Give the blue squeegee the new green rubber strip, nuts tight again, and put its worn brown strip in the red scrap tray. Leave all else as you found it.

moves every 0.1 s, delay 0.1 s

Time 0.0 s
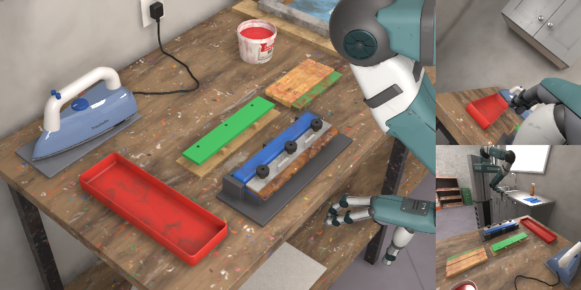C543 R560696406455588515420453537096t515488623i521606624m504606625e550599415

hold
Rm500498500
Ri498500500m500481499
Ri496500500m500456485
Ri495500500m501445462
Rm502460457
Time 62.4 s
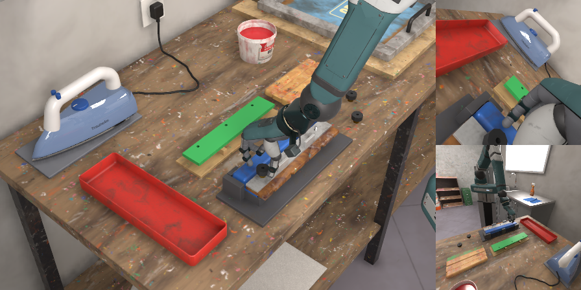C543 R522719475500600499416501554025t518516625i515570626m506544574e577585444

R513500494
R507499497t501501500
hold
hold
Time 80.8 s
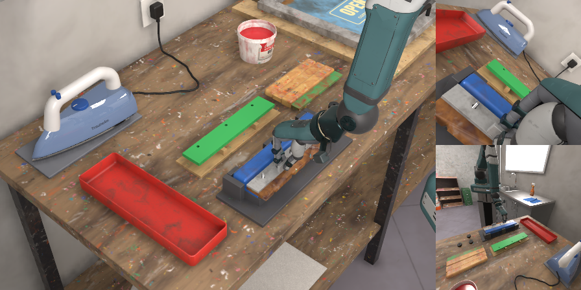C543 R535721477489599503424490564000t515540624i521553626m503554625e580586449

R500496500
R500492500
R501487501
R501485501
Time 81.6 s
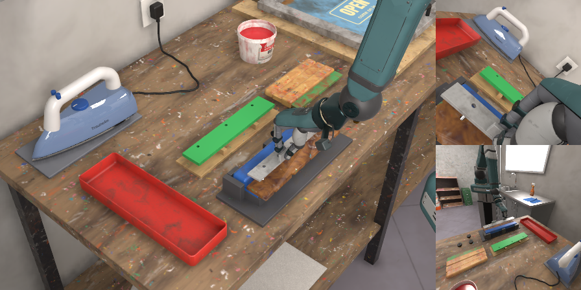C543 R535713478489599504424490564000t516540624i521553626m507554625e585579446

R500499501
hold
R499499501m498483490
R493499508500501500500
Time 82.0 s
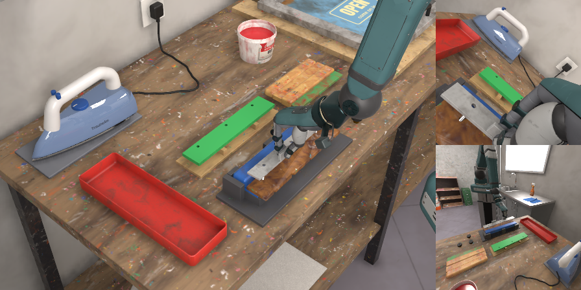C543 R535712478489599503424490564000t516540624i521553626m507554625e585579445

R485500517500502501500
R476500527500502501500
R469500533500502501500
R463499539500503501500
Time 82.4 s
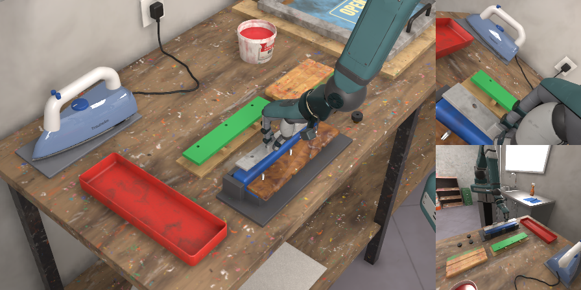C543 R525713487488599503426489566000t515540624i521554626m504554625e583583448

R461499542500503501500
R460499544500503501500
R459499544500503502500
R459499544500503502500
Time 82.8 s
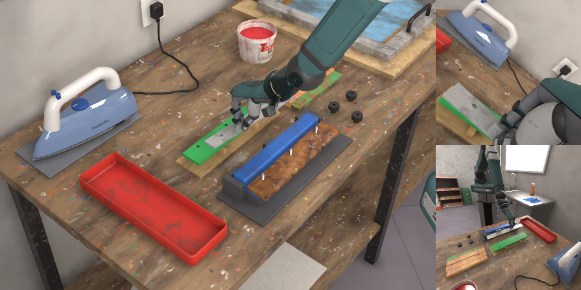C543 R511713502488599502428489569000t515540624i521553626m504555625e580589452

R459499544500503502500
R459501544
R461507542500502502500
R471522533
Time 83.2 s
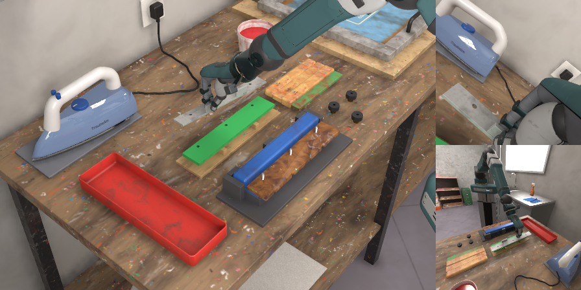C543 R493713519486599502431489571000t515540624i521553626m504555625e575604457

R482537521501501501500
R492542510
R498537504
R501528501
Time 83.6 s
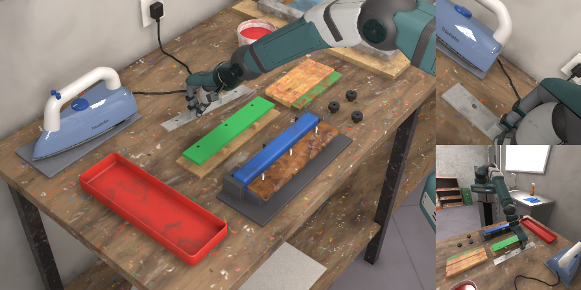C543 R486727527486599501432489572000t515540624i521553626m504555625e571625462

R502520501t506538479i497473485m501487493
R501510501t502514495i499490496m500495498
Rt500499500i500501500m500501500
Rt500497500i500503500m500504501
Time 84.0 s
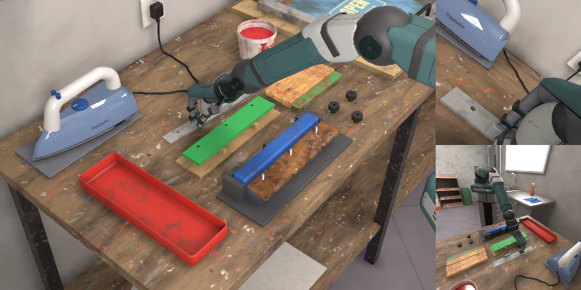C543 R486734527485599502432488572001t515539625i521554626m503554625e570633462

Rt500496499i500505499m500506500
R500501499t500486499i500515499m500516500
Rt501488499i500513499m501517500
Rt501493500i500508500m501515500
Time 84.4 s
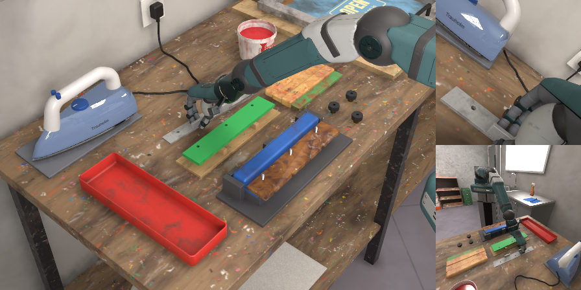C543 R486734527485599502432488572026t515527624i521567625m504569625e570633462

Ri500501500m501503500
Ri500499500m500495500
hold
hold
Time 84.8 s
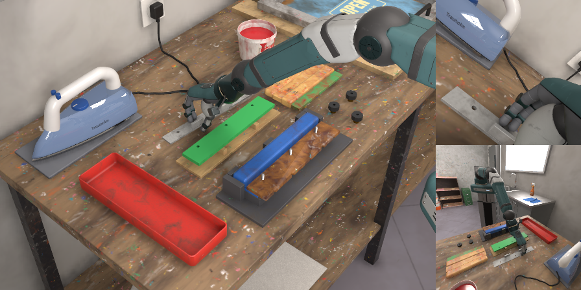C543 R486734527485599502432488572029t515526624i521568625m504570625e570633462

Rm500498500
hold
hold
R500488500t500504499i500498499
R500475500t501519495i499488497m500495499
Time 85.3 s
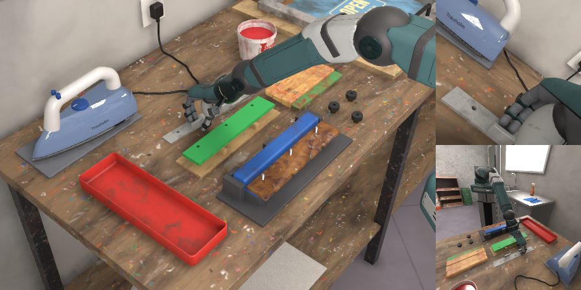C543 R486734527485599502432488572027t515526624i521568625m504567625e570633462

R501461500499501501500t500506499i500496500m500499500
R504455498497504502500t501516495i499489497m500494498
R514456492490512506500t500496502i500502501m500500501
R525463486483522509500t501509497i500494498m500495499
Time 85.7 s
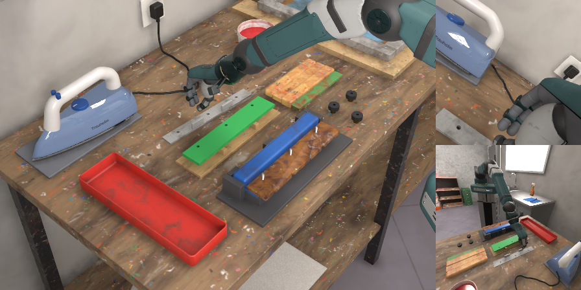C543 R487718526482598500435488575005t516541621i520558623m504563624e571620461

R532477481478529513500t499495503i501503502m500501501
R535490479476532514500t499491503i501505502
R536500477476534514500i500506502m500502501
R537502477476535514500
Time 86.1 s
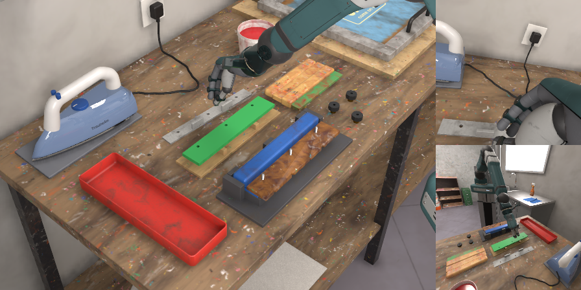C543 R499710518461590483471506596013t515535624i521561625m504563625e577601459

R538503476476535514500
R538503475477535513500
R537503474477535513500
R537503474478536513500
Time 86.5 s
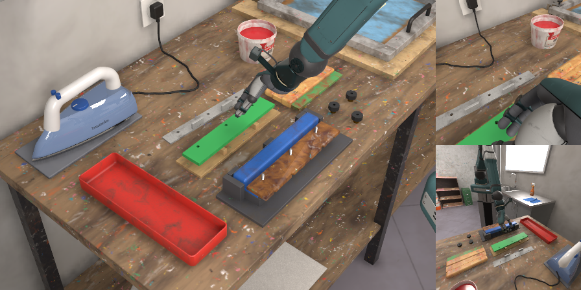C543 R513710508435573482515537592018t515531624i521563625m504564625e582591456

R537503473478536513500
R537503471478537512500
R536503470479537511500
R536502470479537511500
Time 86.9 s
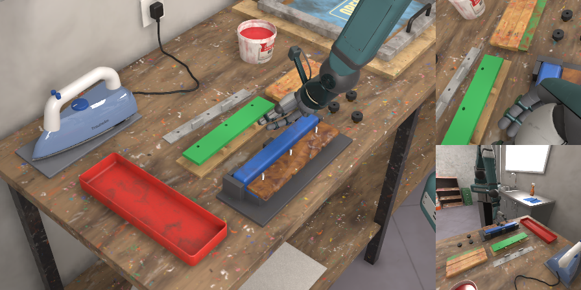C543 R528710498417556500546566559018t515531624i521563625m504564625e586584453

R535502470480538511500
R535502470480538510500
R534505469481538510500
R532510470483536511500
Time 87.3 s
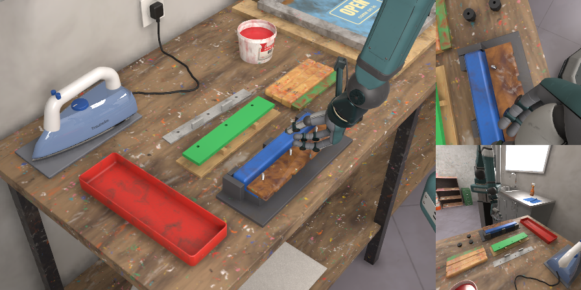C543 R543710487418548531553585510018t515531624i521563625m504564625e589578448

R522524479492526514500
R512536489501515515500
R504538496505506513500
R500530499506502509500
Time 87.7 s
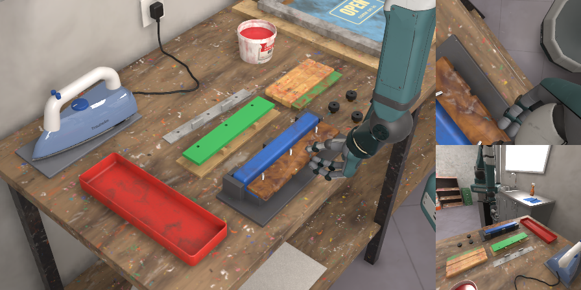C543 R551720480423536553534593487018t515531624i521563625m504564625e583584450

R500516499504500505500
hold
hold
hold
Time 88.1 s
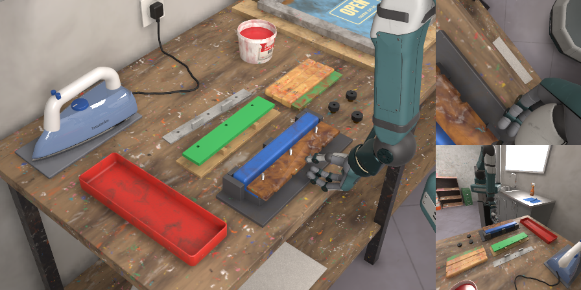C543 R551726480421528555528596491018t515531624i521563625m504564625e578596455

R496500504
R492500508t500506500i500496500m500496500
R491499509
R492499507t500506500i500495500m500496500
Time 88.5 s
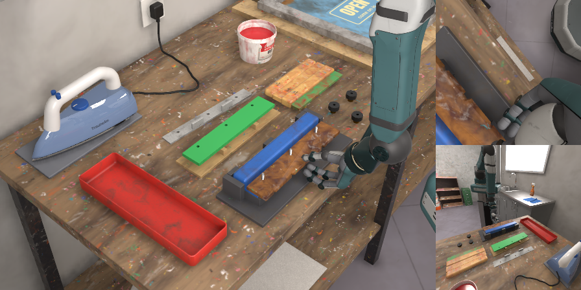C543 R549726482421528555528596491013t515533625i521561625m504562625e578595455

Rt500505500i501500500m500495500
R498500502t500505500i500501500
Rt500501500i500498500m499500500
Rt501507497i499492498m500498498
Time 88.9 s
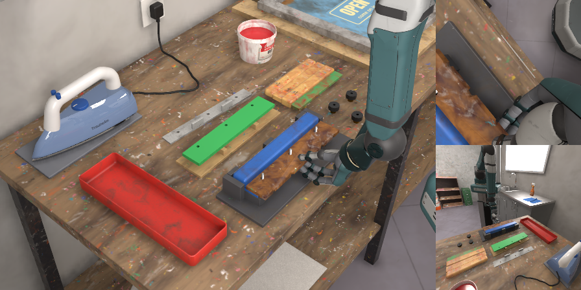C543 R547726484421528555528596491007t515538625i521561626m504559626e578595455

Rt502515494i499487496m500495497
Rt502520491i499485494m501493496
Rt502519492m501493497
Ri499485494
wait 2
R501500500
hold
